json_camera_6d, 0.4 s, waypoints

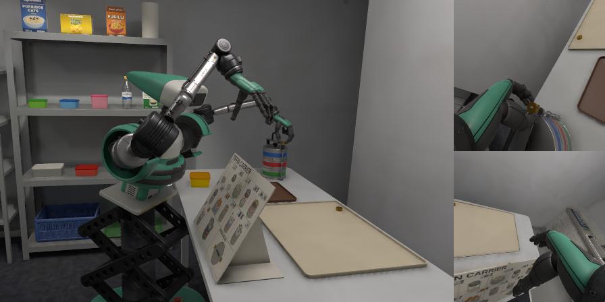R 75 -99 1135, -3 98 21, 92 11 -38, 96, tips 15 -12 123, 21 106 124, 4 106 125, -13 107 122, -28 104 102. L 290 -53 1937, -3 98 22, -95 -10 28, 25, tips 16 -28 124, 24 -68 125, 6 -68 125, -10 -40 63, -21 -39 57. Base. Camera 1312, 3 -98 -21
{"right": {"position": [0.075, -0.099, 1.135], "rotation": [0.394, -0.182, 0.901, 0.919, 0.112, -0.379], "gripper": 0.096, "thumb": [0.015, -0.012, 0.123], "index": [0.021, 0.106, 0.124], "middle": [0.004, 0.106, 0.125], "ring": [-0.013, 0.107, 0.122], "little": [-0.028, 0.104, 0.102]}, "left": {"position": [0.290, -0.053, 1.937], "rotation": [-0.296, 0.197, -0.935, -0.955, -0.097, 0.282], "gripper": 0.025, "thumb": [0.016, -0.028, 0.124], "index": [0.024, -0.068, 0.125], "middle": [0.006, -0.068, 0.125], "ring": [-0.010, -0.040, 0.063], "little": [-0.021, -0.039, 0.057]}, "base": [0.000, 0.000, 0.000]}

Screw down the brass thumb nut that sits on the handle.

{"right": {"position": [0.074, -0.099, 1.135], "rotation": [0.394, -0.182, 0.901, 0.919, 0.112, -0.379], "gripper": 0.096, "thumb": [0.015, -0.012, 0.123], "index": [0.021, 0.106, 0.124], "middle": [0.004, 0.106, 0.125], "ring": [-0.013, 0.107, 0.122], "little": [-0.028, 0.104, 0.102]}, "left": {"position": [0.290, -0.053, 1.934], "rotation": [0.520, 0.199, -0.830, -0.853, 0.084, -0.515], "gripper": 0.025, "thumb": [0.016, -0.028, 0.124], "index": [0.024, -0.067, 0.125], "middle": [0.006, -0.066, 0.125], "ring": [-0.010, -0.040, 0.065], "little": [-0.021, -0.039, 0.059]}, "base": [0.000, 0.000, 0.000]}
